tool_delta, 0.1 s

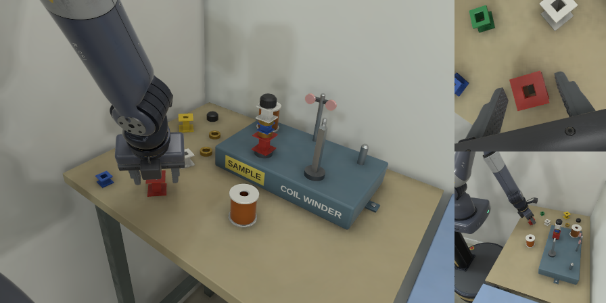R -128 416 548, -6 89 44, 99 1 12, 61. Camera 451, 1 54 84, 100 -2 0

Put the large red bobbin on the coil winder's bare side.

R500499499500500499473
